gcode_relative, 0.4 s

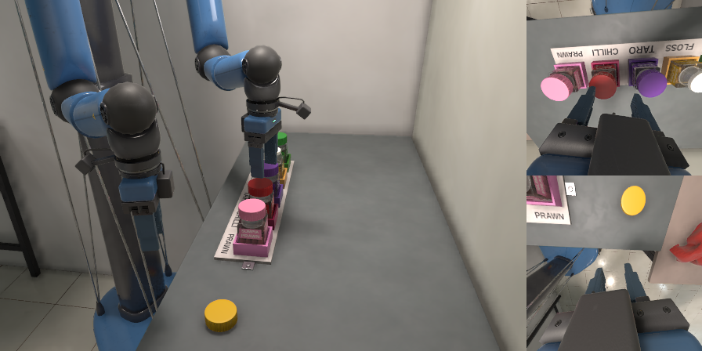R 369 -335 140, 0 0 -100, 56 -83 -1, 37. L 404 -14 143, 0 -1 -100, -12 99 -1, 66. Base. Camera 830 -733 541, -46 77 -45, 86 50 -2

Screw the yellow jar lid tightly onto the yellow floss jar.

T1 G91 G1 X84.2 Y4.7 Z-26.3 A-0.3 B-0.1 C18.6 S74.0
T2 G91 G1 X-8.5 Y87.4 Z18.6 A0.0 B0.0 C24.1 S65.7
